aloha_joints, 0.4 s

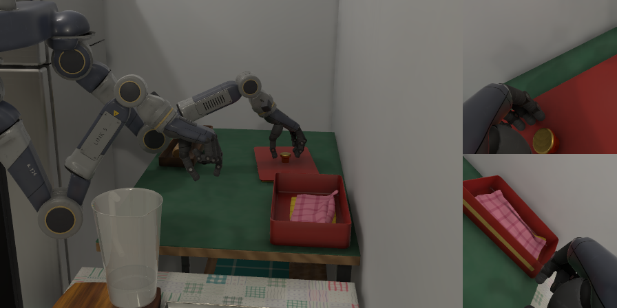R joints -20 33 -6 111 -9 -97 5, 508 -45 141, 21 -4 -98, 95 26 19, 17, tips 15 25 124, 15 69 125, 7 44 74, -10 40 66, -21 39 60. L joints 26 46 -5 67 2 -76 3, 626 425 38, 0 0 -100, -92 -40 0, 53, tips 15 -14 125, 21 -80 126, 4 -83 125, -12 -83 121, -28 -85 109. Torso joints 512. Base. Camera 815 -1191 590, -20 92 -32, 98 21 0
[0.449, 0.810, -0.094, 1.169, 0.035, -1.332, 0.055, 0.55, 0.015, -0.014, 0.125, 0.021, -0.080, 0.126, 0.004, -0.083, 0.125, -0.012, -0.083, 0.121, -0.028, -0.085, 0.109, -0.343, 0.576, -0.112, 1.939, -0.165, -1.689, 0.082, 0.18, 0.015, 0.025, 0.124, 0.015, 0.069, 0.125, 0.007, 0.044, 0.074, -0.010, 0.040, 0.066, -0.021, 0.039, 0.060, 0.512, 0.000, 0.000, 0.000]

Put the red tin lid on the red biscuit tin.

[0.449, 0.799, -0.094, 1.161, 0.034, -1.312, 0.054, 0.46, 0.015, -0.016, 0.125, 0.021, -0.076, 0.126, 0.004, -0.076, 0.125, -0.012, -0.076, 0.122, -0.028, -0.079, 0.109, -0.343, 0.576, -0.112, 1.939, -0.165, -1.689, 0.082, 0.17, 0.015, 0.024, 0.125, 0.015, 0.070, 0.125, 0.007, 0.043, 0.074, -0.010, 0.040, 0.066, -0.021, 0.039, 0.060, 0.512, 0.000, 0.000, 0.000]
